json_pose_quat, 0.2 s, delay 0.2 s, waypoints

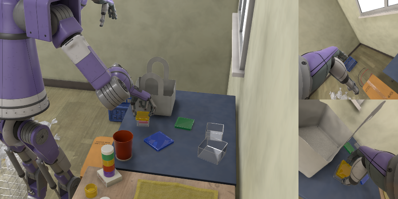R 280 -380 49, -14 -15 -98, 37 -93 9, 51, tips 13 10 124, 23 77 125, 6 76 124, -10 44 55. L 515 -66 352, 0 0 -100, -100 0 0, 96, tips 15 12 123, 21 -106 124, 4 -106 125, -13 -107 122. Camera -906 -1020 958, 76 39 -53, 46 -89 0
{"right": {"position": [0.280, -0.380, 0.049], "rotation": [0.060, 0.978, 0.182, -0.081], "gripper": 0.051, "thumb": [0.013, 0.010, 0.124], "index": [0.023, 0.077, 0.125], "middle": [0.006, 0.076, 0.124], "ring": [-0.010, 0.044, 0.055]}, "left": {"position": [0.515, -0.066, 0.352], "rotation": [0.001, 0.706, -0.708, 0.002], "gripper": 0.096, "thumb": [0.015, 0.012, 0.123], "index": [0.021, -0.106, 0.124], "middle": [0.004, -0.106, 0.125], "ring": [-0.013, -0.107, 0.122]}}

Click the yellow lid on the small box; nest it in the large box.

{"right": {"position": [0.280, -0.381, 0.050], "rotation": [0.059, 0.979, 0.182, -0.076], "gripper": 0.033, "thumb": [0.017, 0.047, 0.116], "index": [0.022, 0.059, 0.122], "middle": [0.006, 0.057, 0.119], "ring": [-0.010, 0.043, 0.056]}, "left": {"position": [0.516, -0.067, 0.353], "rotation": [0.000, 0.706, -0.708, 0.001]}}
